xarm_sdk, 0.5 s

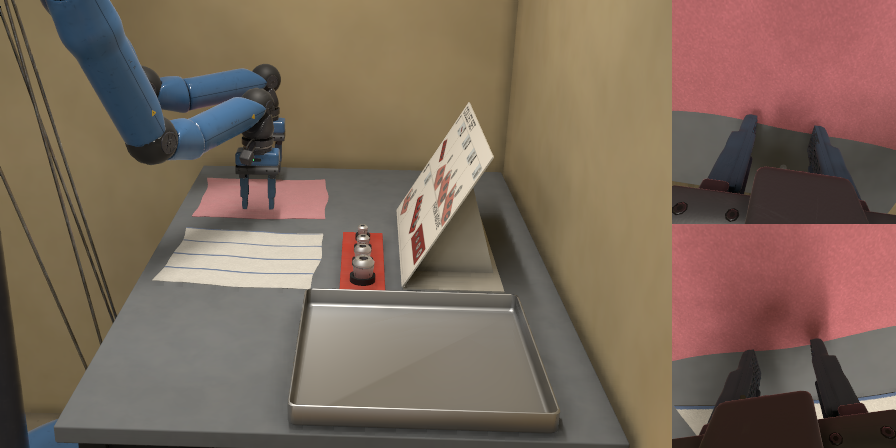R 484 48 38, -1 0 -100, 92 -39 0, 48. L 588 294 40, 0 0 -100, -92 39 1, 49. Base. Camera -98 -1724 711, 37 85 -36, 92 -39 1
right.set_servo_cartesian([484.3, 48.4, 38.4, -179.8, 0.3, 66.8])
right.set_gripper_position(436)
left.set_servo_cartesian([587.9, 294.1, 39.8, 179.7, 0.0, -113.2])
left.set_gripper_position(444)
base.move(0.0, 0.0, 0.0)

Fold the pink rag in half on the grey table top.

right.set_servo_cartesian([485.0, 47.7, 9.4, -180.1, 0.2, 66.8])
right.set_gripper_position(346)
left.set_servo_cartesian([588.6, 292.7, 9.4, 180.0, 0.1, -113.2])
left.set_gripper_position(353)
